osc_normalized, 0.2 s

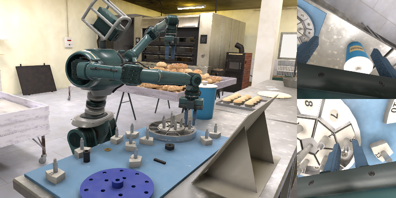R 561 -86 82, -1 1 -100, 100 7 -1, 25. L 356 217 375, 0 0 -100, 0 100 0, 110. Base. Camera 781 -1221 436, -35 91 -21, 93 37 3

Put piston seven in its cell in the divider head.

[-0.027, -0.016, 0.197, -0.013, -0.007, 0.000, 0.27, 0.000, 0.000, 0.000, 0.000, 0.000, 0.000, -1.00, 0.000, 0.000, 0.000]
